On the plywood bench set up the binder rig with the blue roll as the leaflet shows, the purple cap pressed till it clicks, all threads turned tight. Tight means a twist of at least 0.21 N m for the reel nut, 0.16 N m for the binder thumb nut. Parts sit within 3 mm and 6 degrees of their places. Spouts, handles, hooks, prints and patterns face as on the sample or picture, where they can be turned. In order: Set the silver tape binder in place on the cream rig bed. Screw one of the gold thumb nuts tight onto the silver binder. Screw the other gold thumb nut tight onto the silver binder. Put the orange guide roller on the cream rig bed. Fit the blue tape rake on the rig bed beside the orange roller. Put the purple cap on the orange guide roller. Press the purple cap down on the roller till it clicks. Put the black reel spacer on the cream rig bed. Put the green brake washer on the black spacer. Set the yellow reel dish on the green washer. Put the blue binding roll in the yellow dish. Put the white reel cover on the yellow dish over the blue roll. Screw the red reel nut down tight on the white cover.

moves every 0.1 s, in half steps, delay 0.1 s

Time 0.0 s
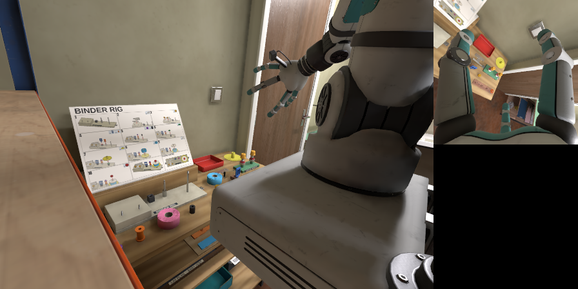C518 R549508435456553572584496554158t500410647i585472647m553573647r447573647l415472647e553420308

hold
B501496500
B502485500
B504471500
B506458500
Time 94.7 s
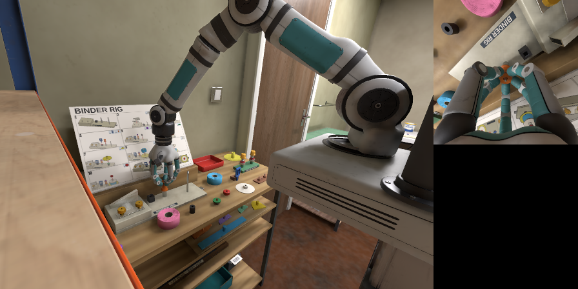C518 R457596417500600500436500577020t500481645i518493646m511514646r490514646l482493646e520457391

Ri501500500m500501500
R504498501t500499499r500500499l499499499
Rt500499499i501500499m501500499r500501499
Rt500498499i502499499m502501499r499502499l498499499
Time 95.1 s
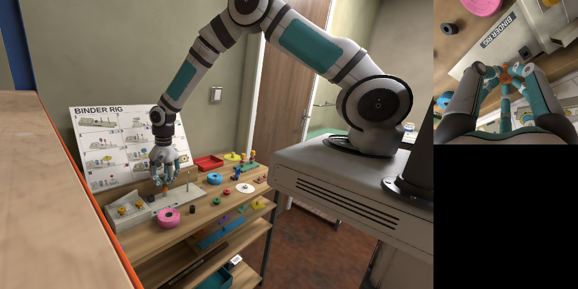C518 R457596417500600500436500577023t500479646i519493647m511516647r489515647l481493646e520457391

Rt500498500l498499500
Rt500499500m501501499r499501500
Rt500500501m501502501r499501501l498500501
Rt500500501i501500501m501503501r498502501
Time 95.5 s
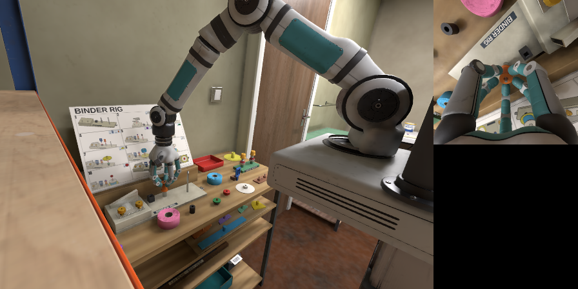C518 R458596417500600500436500577027t500477645i521492646m513517646r488517646l479492646e520457391

R502494500t500499501i502500501
R502478500
R506460501t500498500i502500500m501502500r498502500l498500500
R523440511500494500500t500498500
R545432524500490500500
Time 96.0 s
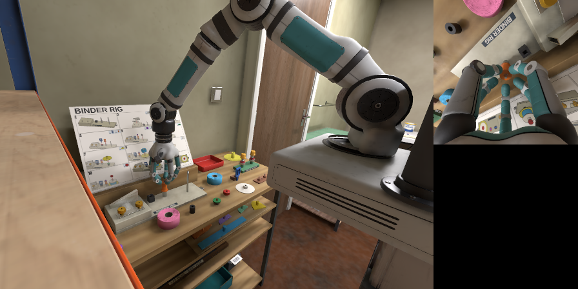C518 R458592417500600500436500577031t500476646i523492647m514519647r486519647l478492646e522454390

R569452541500486500500i501500500
R588478551500482500500
R596494556500482500500
R598496557500482500500
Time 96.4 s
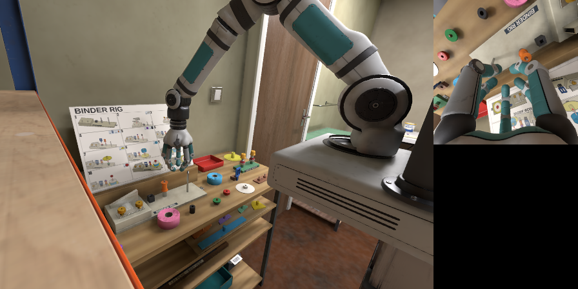C518 R471582426500600500428500570034t500475646i524492646m515520647r485520647l476492646e533445392

R598496557500482500500
R598494557500482498500
R598496557502482498500
R596496556502482500500
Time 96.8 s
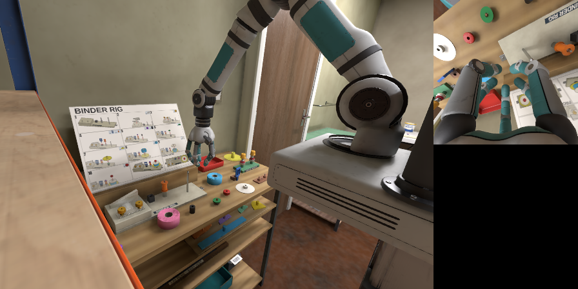C518 R492581438500600499419500559034t500475646i524492646m515520647r485520647l476492646e543440398

R596496556500482500500
R598496557500482498500
R598496557500482498500
R596498556500484498500
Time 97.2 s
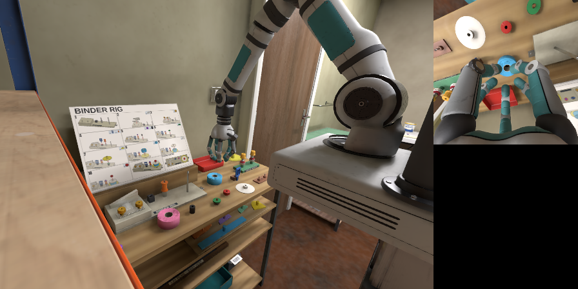C518 R513581451500600500412500547034t500475646i524492646m515520647r485520647l476492646e553437404

R588510551500484498500
R575526544502486500500
R545536526502492500500
R517538508
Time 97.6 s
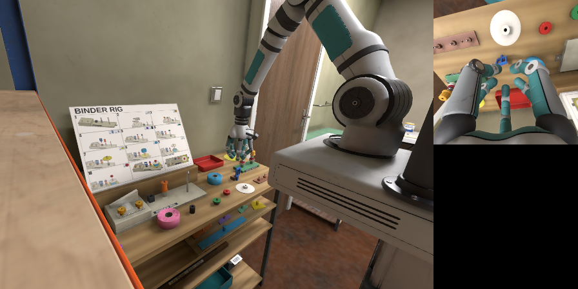C518 R532583463500600500407500536034t500475646i524492646m515520647r485520647l476492646e561438411

R504524501
hold
hold
hold
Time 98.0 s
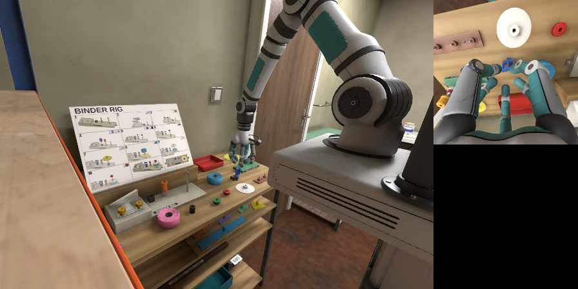C518 R534589464500600500406500535034t500475646i524492646m515520647r485520647l476492646e561441414

hold
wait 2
R500500498
hold
R500498498
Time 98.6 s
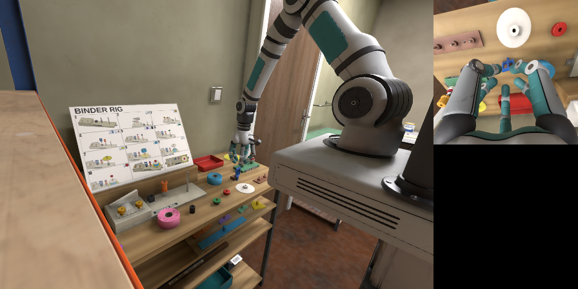C518 R534589464500600500407500536034t500475646i524492646m515520647r485520647l476492646e560441414

hold
hold
hold
R502510498
R502520498
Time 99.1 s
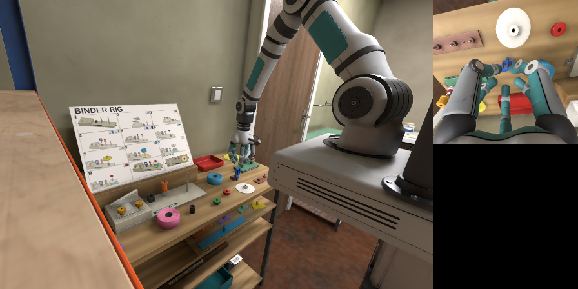C518 R534589464500600500407500536034t500475646i524492646m515520647r485520647l476492646e560441414

R502528500
R502530500t500501500i499500500m499498500r501499500l501500500
R502526500t500504500i496501500m497496500r503496500l504501500
R502522498m497496500
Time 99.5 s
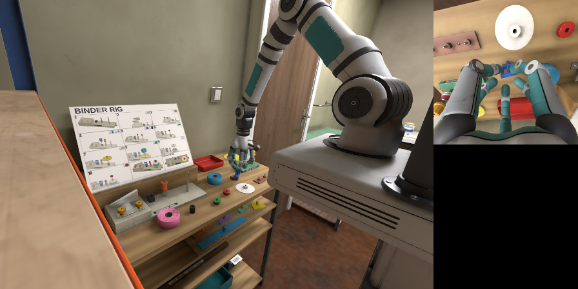C518 R534596464500600500407500536033t500475646i524492646m514520647r485520647l476492646e559445418

Rt500504501i496501500m497495500r503496500l505501500
R500502498t500504501i495502500m497495500r503496500l505502500
Rt500504500m497495500r503496500l505502500
Rt500506500i495502500m496495500r503496500l505502500
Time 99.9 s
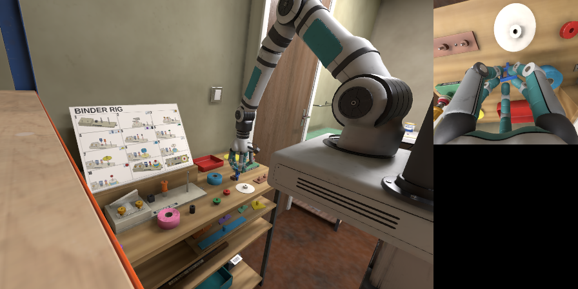C518 R534598464500600500407500536022t500481647i519494647m511515647r489515647l482494647e558447419

Rt500506500i499500500m499499500r504496500l501500500
Rt500505500m500500499r504496500
Rt500506499i501500499r504495499l500500499
Rt500506499r503495499
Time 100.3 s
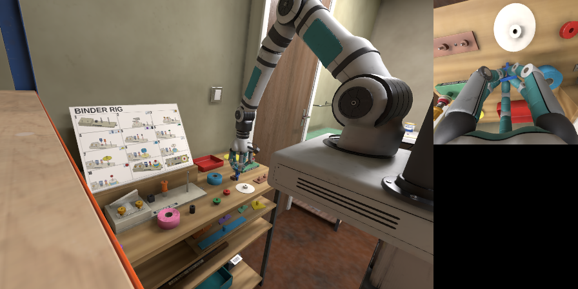C518 R534598464500600500407500536013t500487647i518494647m510514648r493511647l483494647e558447419

Rt500505500r503495500
Rt500501499i496502499m497496498r502497499l504501499
Rt500504496i492503496m494492495r504493494l508503496
Rt500508494i488504494m492488493r507489491l512504494
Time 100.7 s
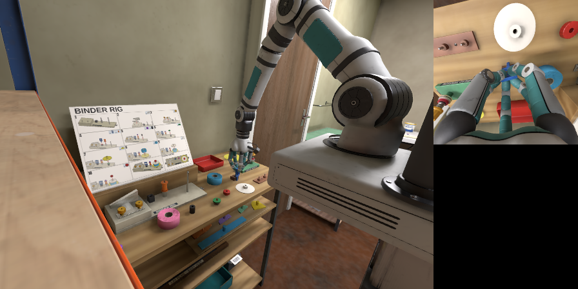C518 R534598464500600500407500536009t500489647i518494647m509514647r494509648l483494647e558447419

Ri489504494
Rt500507496i494504497m496492496r505492494l509503495
R502496498t500505497i497504498m497494497r504493495l507502496
R502480498
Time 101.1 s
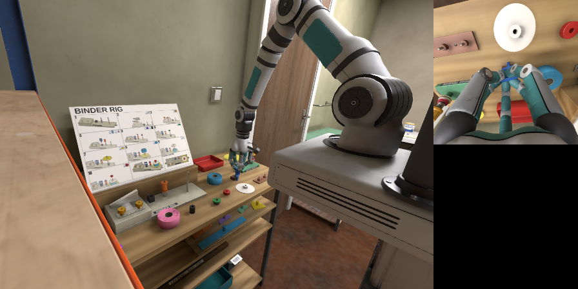C518 R534598464500600500407500536007t500490646i514494645m508512646r495508646l485495646e558447419

R500460498
R495436491
R487422476500502500500
R470438448500504500500
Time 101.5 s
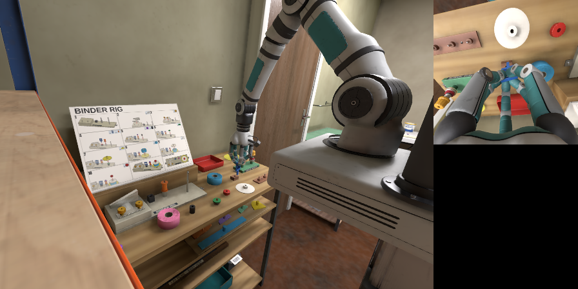C518 R533588463500600500407500536007t500490646i515494645m508512646r495508646l485495646e560441414

R455466422500504500500
R447486411498504500500t500507497i495505497m496492496r505491494l508503496
R443492410498506500500t500506497i496505497m497493496r504492495l507503496
R439494412500506500500t500507496i495505497m496492495r504490494l508503496
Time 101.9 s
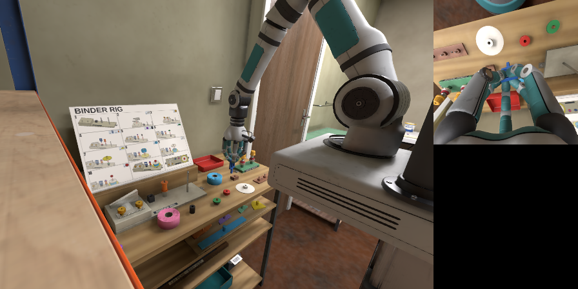C518 R523581446500600500408500539007t500490646i515494645m508512646r495508646l485495646e558434402

R434494417500506500500i493505496m496491495r505489493l509503495
R427494426t500508496l510504495
R420496433498504502500
R412496443498506502500i494506496
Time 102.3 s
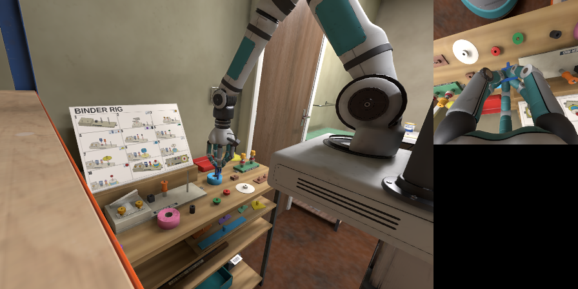C518 R507580428501600501409501542007t500490646i515494645m508512646r495508646l485495646e552432393

R407494452500506500500
R402494459500506500500
R402494465498506502500t499507496i495505497r504490494l509503495
R401494473498506502500t499506496i496505498m497492496l508502496
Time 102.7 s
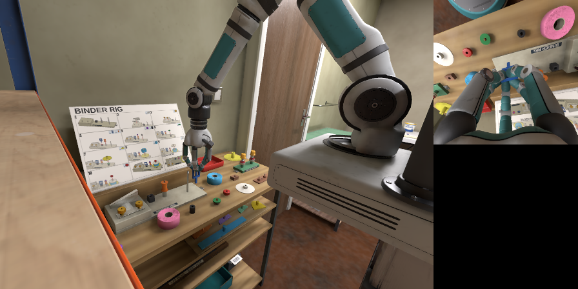C518 R486579417502600501412501547006t500491646i515494645m508512646r495508646l485496646e542436388

R398494477500504502500t499507496i495505497l509503495
R398496477500504502500t499505497i497505498m498494497r503491495l507502497
R400498477500506502500t499505497
R410510481t499505497
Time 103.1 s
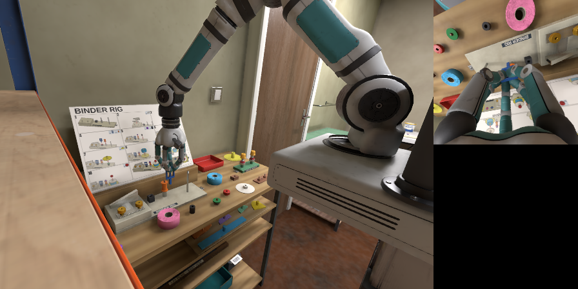C518 R463578412501600500414501550007t500490646i515494646m508512646r494508646l485495646e531443385

R424524482500504500500t499506497l507503496
R455534488t499507496i496505497m497492496r504490494l508503495
R484534496t499506497i497505498m498493497r503491495l507503496
R502520500
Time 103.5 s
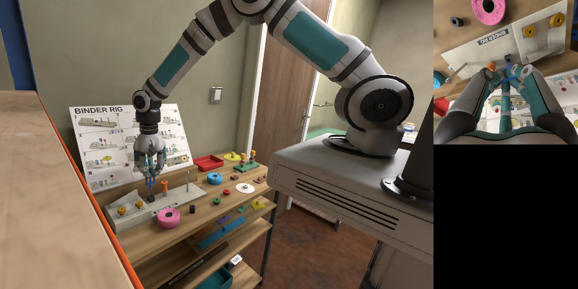C518 R448585409502600500415502552007t500490646i515495646m508513646r494508646l485495646e521454384

hold
R504498501500500502500
hold
hold
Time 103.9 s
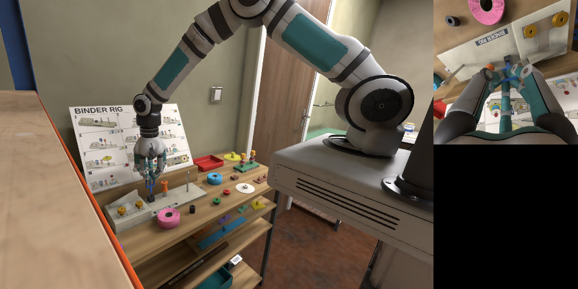C518 R448586409501600500415501552007t500490646i515495646m508513646r494508646l485495646e520455385

hold
hold
hold
R504496501
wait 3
R504510501500498502500
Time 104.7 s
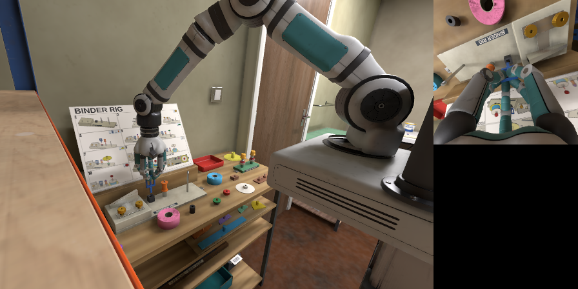C518 R449586409501600500415501552007t500490646i515495646m508513646r494508646l485495646e520455385

R504520501499496504500
R504524501499496504500
R504518501
R502508500
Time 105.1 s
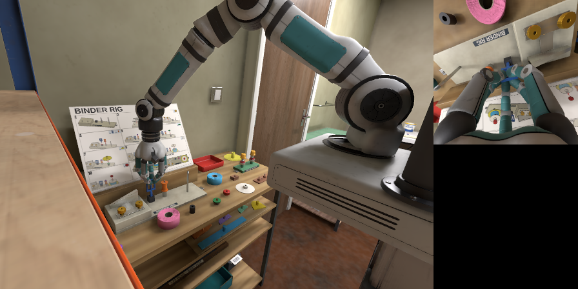C518 R449591409499600500414499550007t500490646i515495646m508513646r494508646l485495646e519456385

hold
hold
R504506499t499506496m499492496l506503496
R504514499
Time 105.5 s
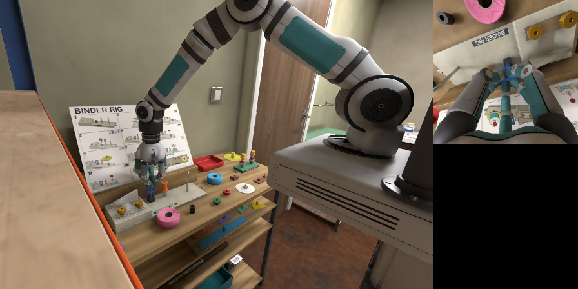C518 R449592409499600500414499550007t500490646i515495646m508513646r494508646l485495646e519457386

R502518500t499506496
R502514500t499504498i498504499m499495498r502493496l505502498
Rt500501499i499501499m500498499r501497498l502501499
Rt500499500i501500500m500501500r500501500l499500500
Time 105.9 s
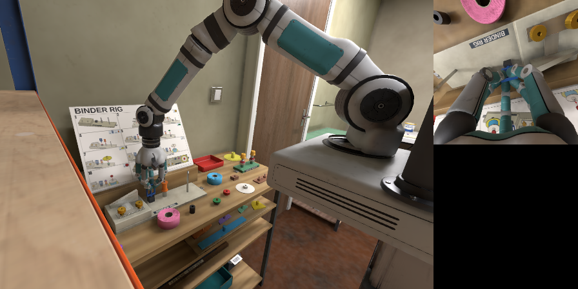C518 R449595409499600500414499550007t500490646i515494646m508513646r494508646l485495646e517459386

hold
Rt500499500i501500500m501500500r499501500l499500500
Rt500499500i501500500m501500500
Rt500497500i504500500m502502500r498502500l497499500
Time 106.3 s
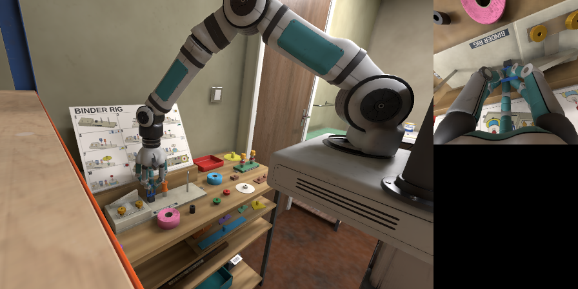C518 R449595409499600500414499550011t500488646i516494646m509514647r494510646l483495646e517459386

Rt500493500i507499500m504504500r495506500l495498500
Rt500493500m504504500
Ri504499500m503502500l498499500
Ri500500501m501500500
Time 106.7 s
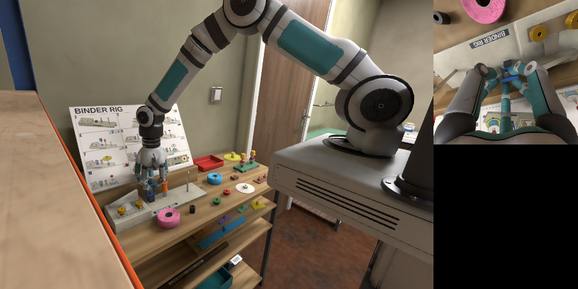C518 R449595409499600500414499550022t500482646i522493646m512518646r490515646l479493646e517459386

Rm499498500l502500500
Ri498501500
Rt500499501i497501500m499499500l502500501
hold
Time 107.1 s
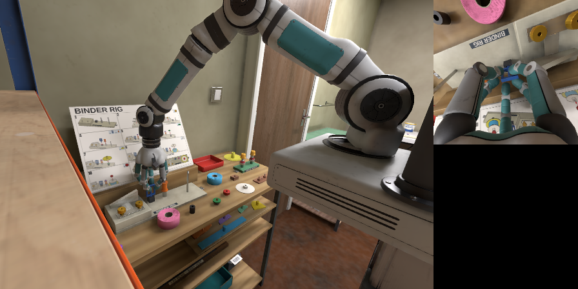C518 R449595409499600500414499550023t500481646i522493647m512516647r489516646l480493646e517459386

R502492500
R502474500
R502460488500496500500t500499500i501500500m501501500r498502500l498500500
R499458458500488500500
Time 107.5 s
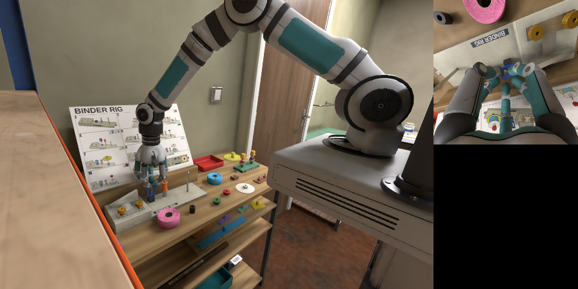C518 R449592409499600500413499550024t500480647i520494647m512516646r489516646l481493647e518458386

R495468427500482500500
R490488404500476500500
R489506394500472500500
R489514392500470500500
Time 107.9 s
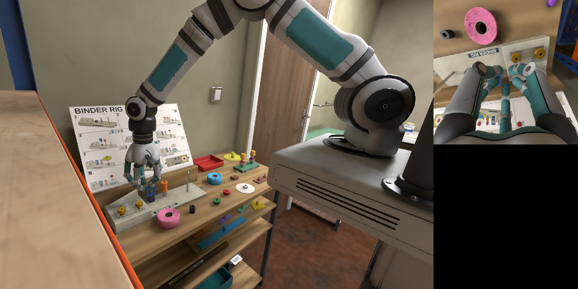C518 R447587391499600500407499536027t500479647i521494647m512517647r487518646l479493647e519453378

R491514392500470500500
R492514390500472500500
R491518394498472500500
R492530406498474500500
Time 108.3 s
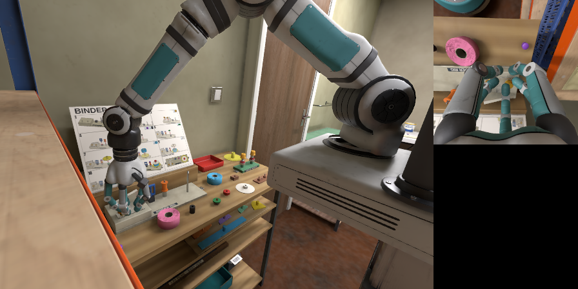C518 R444591367499600501401499514027t500479647i521494647m513517647r487518646l479493647e516455366

R493540427500480500500
R497542457500488500500
R502536486
R502518498
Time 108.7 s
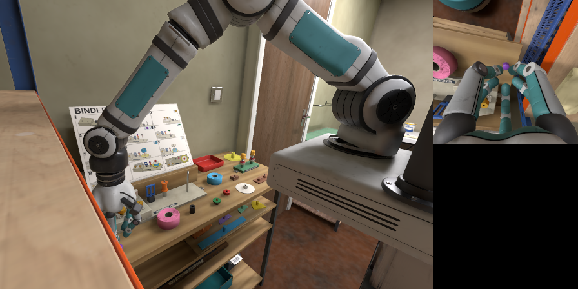C518 R443600354500600501400500502027t500479647i521494647m513517647r487518646l479493647e512461358

hold
hold
hold
hold
R502510500
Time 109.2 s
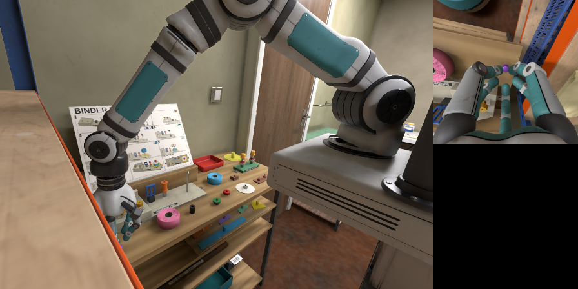C518 R443602354500600500400500502027t500479647i521494647m513517647r487518646l479493647e511463358

R502520500
R502526500
R502528500t500503500i498500500m499499500r501499500l502501500
R504526501t500506500i495501500m497496500r503496500l505502500
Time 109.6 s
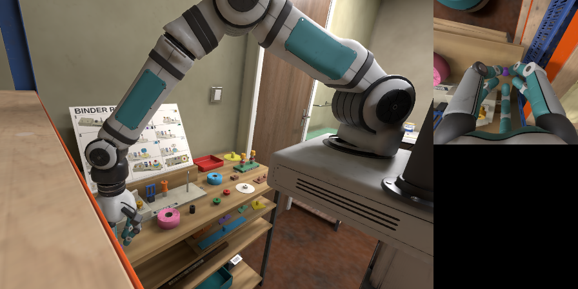C518 R443607354500600500400500502027t500479647i521494647m513517647r487518646l479493647e510466358

R504522501l506502500
Rt500506500i495502500m497496500r503496500l506502500
R502502500t500506500i495502500m497496500r503496500l506502500
Rt500506500i495502500m497496500r503496500l506502500
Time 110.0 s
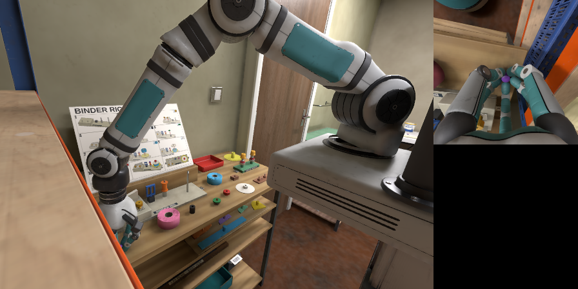C518 R443611354500600500400500502016t500486647i516495647m510513647r490514647l485495647e508469358

Rt500501499i494502500m500499500r502497500l502500499
Rt500503498i497501499m498497498r502498499l504501498
Rt500508495i491503494m493491494r506492494l511503494
R504496499t500513493i485505490m490486490r510486490l517506490
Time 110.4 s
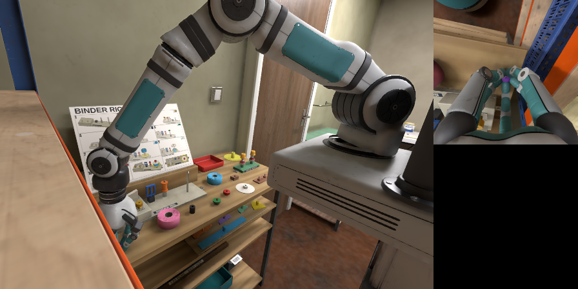C518 R443611354500600500400500502014t500487647i513496648m509513647r491513648l486496648e508469358

R504480501t500515492i481506487m488483488r512483488l520507487
R505462505i482506488r511484488
R519454529500506500500
R535454555500512500500
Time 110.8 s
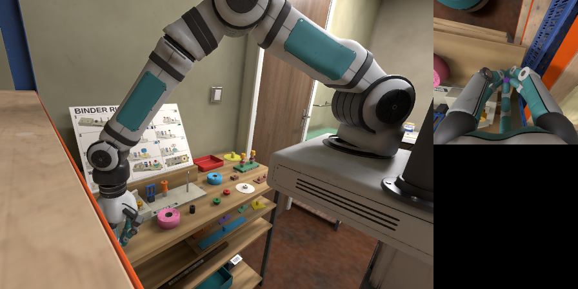C518 R443606355500600500400500502012t500489647i512496647m509512647r491512647l488496647e509466358

R547458576500516500500
R552464585500518500500
R549468591500520500500
R543468594500520500500
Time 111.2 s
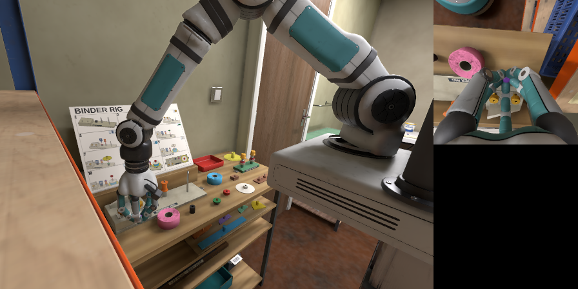C518 R453597372500600500401500515012t500489647i512496647m509512647r491512647l488496647e516456366

R532466597500520498500
R522466599500520498500
R512468600500522500500m487484488
R505468601502522500500
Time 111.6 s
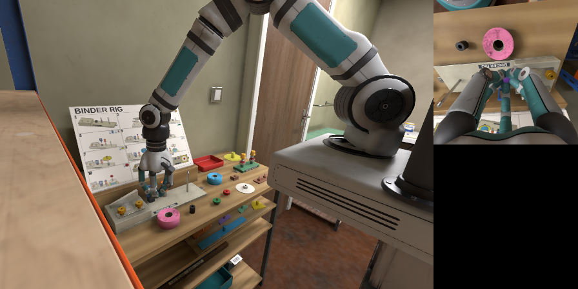C518 R459591394500600499405500530012t500489647i512496647m509512647r491512647l488496647e522450377

R500468597502518500500
R497472586500514500500
R498492560500508500500
R500512534
